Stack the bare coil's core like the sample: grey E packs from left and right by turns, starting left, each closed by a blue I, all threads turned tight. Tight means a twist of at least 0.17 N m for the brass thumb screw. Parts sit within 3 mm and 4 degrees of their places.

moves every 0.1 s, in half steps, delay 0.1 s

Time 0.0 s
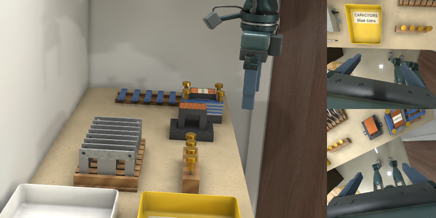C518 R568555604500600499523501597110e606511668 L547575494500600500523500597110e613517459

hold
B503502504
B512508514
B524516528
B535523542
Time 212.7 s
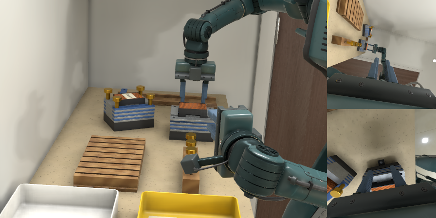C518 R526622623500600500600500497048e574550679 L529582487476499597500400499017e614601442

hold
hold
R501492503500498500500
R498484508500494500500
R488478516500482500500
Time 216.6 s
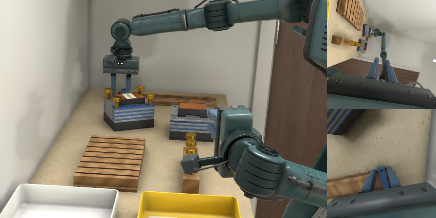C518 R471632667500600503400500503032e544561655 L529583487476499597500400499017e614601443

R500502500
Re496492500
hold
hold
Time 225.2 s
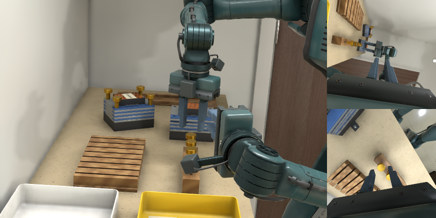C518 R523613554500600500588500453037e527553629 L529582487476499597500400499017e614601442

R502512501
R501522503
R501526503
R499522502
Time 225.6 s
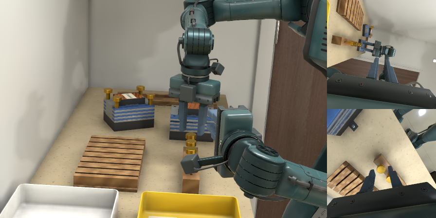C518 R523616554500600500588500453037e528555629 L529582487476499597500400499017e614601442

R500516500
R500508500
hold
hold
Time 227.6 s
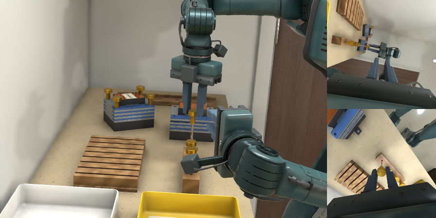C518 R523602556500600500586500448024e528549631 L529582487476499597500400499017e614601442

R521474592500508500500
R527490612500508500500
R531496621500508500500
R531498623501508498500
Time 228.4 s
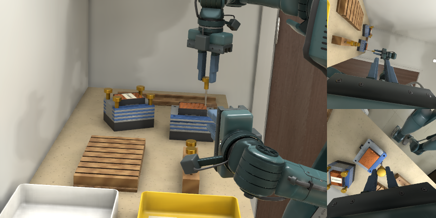C518 R534595600500600499579500438024e558544671 L529583487476499597500400499017e614600443

R518512574500508500500
R510518547500508500500
R505522524502508501500
R501522507502506501500
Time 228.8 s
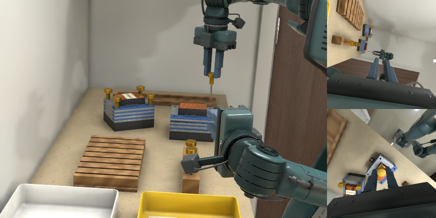C518 R538597617500600500575500434024e578543681 L529582487476499597500400499017e614600443

R500518500500504500500
R498510499
R500504500
hold
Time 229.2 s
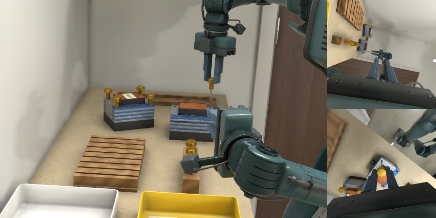C518 R538601617500600500573500431024e579543681 L529582487476499597500400499017e614600443

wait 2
R501502498
R501504498
R501508498501500503500
R501510498
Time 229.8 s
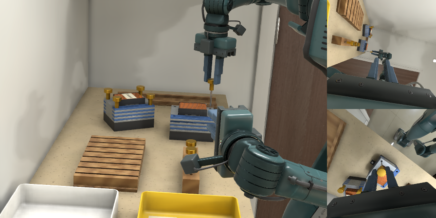C518 R539602617500600500573500431024e579543681 L529582487476499597500400499017e614600443

R502514501499500502500
R500516500
R500518500
R500520500
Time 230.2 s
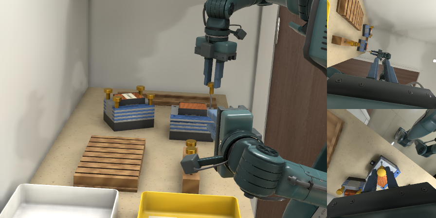C518 R539605617498600500573501431024e579544681 L529582487476499597500400499017e614600443

R500516500
R501512498
hold
hold
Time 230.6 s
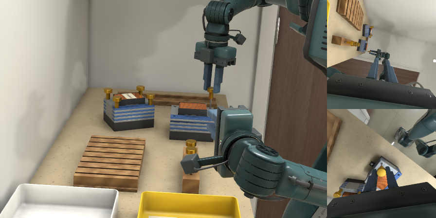C518 R539608617498600500573501431024e579544681 L529582487476499597500400499017e614600443

hold
R500504500
R500510500
R500516500
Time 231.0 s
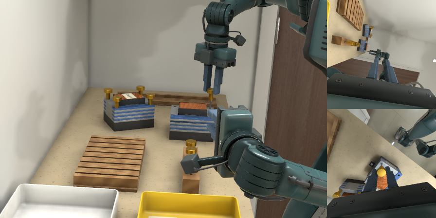C518 R539609617498600500573501431024e579544681 L529582487476499597500400499017e614600443

R500520500
R500520500
R500518500
R501514498
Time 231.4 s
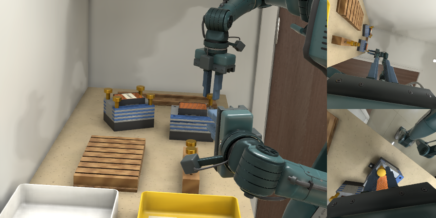C518 R539613617498600500573501431024e578545681 L529582487476499597500400499017e614600443

R501510498
hold
hold
R501502498500548500500
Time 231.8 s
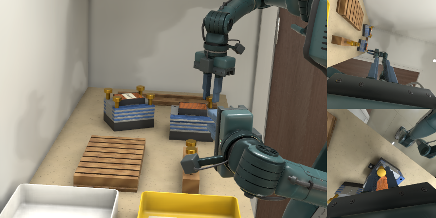C518 R539615617498600500573501431024e578546681 L529582487476499597500400499017e614600443

R501502498500598500500
R500502500500620500500
R500502500500620500500
R500502500500624500500
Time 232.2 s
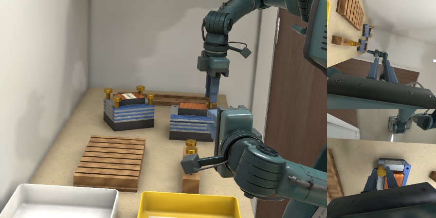C518 R539615617498600501514501401024e577546680 L529583487476499597500400499017e614600443

R500502500500622500500
R500502500500620500500
R500502500498620499500
R500502500498622499500
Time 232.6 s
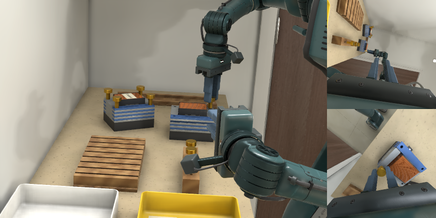C518 R539615617500600502432501427024e576547680 L529582487476499597500400499017e614600443

R500502500500622500500e496496500
R500502500501622498500
R500502500501622498500
R502502501500622500500
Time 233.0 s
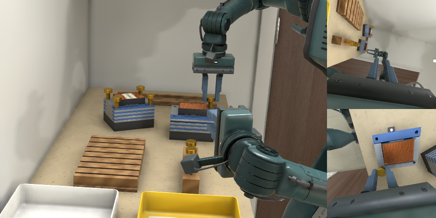C518 R538615617501600501400501507024e576546680 L529582487476499597500400499017e614600443

R502502501500620500500
R502502501499620497500
R502502501499620497500
R502502501500622500500
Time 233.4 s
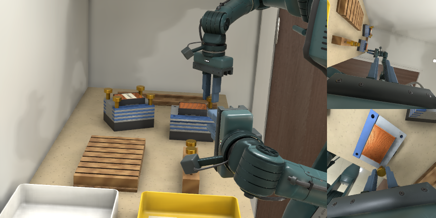C518 R538615617502600500443501582024e577546680 L529582487476499597500400499017e614600443

R502502501500620500500
R502502501499620497500
R502502501499620497500
R502502501500622500500
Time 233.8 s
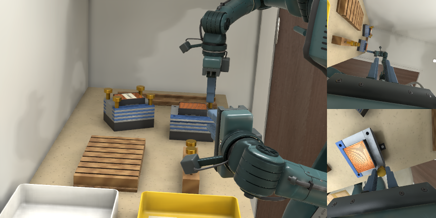C518 R538615617501600498527501596024e578546680 L529583487476499597500400499017e614600443

R503502499500622500500
R503502499500618500500
R503502499498620499500
R503502499498622499500
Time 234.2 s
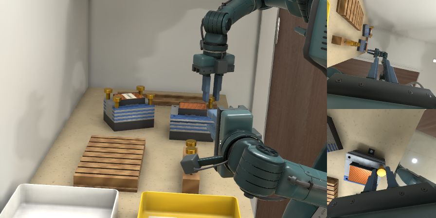C518 R538615617499600498596501529024e579546681 L529583487476499597500400499017e614600443

R503500499500612500500
R501500498500570500500
hold
R501500498500504500500
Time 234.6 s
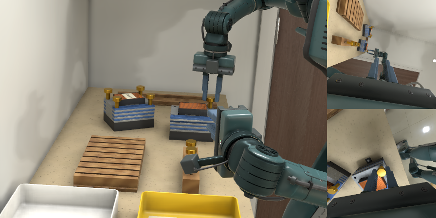C518 R538615617498600499597502476024e579547681 L529582487476499597500400499017e614600443

hold
hold
R501502498500498500510
hold
R500500500
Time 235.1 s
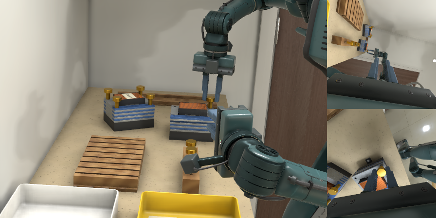C518 R539615617498600499597501475028e578547681 L529582487476499597500400499017e614600443

R500498500500500500500
R500498500500498500500
R500492500500490500500
R498482499500476500500
